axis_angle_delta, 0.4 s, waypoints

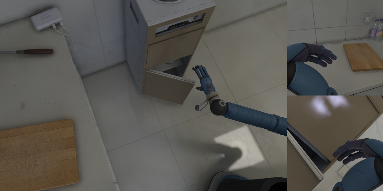R 643 -566 457, 45 -51 -74, 50 -54 68, 111, tips 15 -22 141, 23 105 142, 6 105 142, -11 105 138. L 635 150 1064, 58 -41 -70, -66 -75 -11, 116, tips 15 27 139, 23 -111 142, 6 -111 142, -11 -112 137. Camera 741 131 1854, 10 -32 -94, -92 -40 4

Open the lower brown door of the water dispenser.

right position: 1.0 -2.3 -4.2; rotation: 0.32 0.31 0.90 13.8; gripper: 11.1; thumb: 0.0 0.0 0.0; index: 0.0 0.0 0.0; middle: 0.0 0.0 0.0; ring: 0.0 0.0 0.0
left position: 0.0 -0.1 -0.1; rotation: -0.42 0.89 0.20 0.1
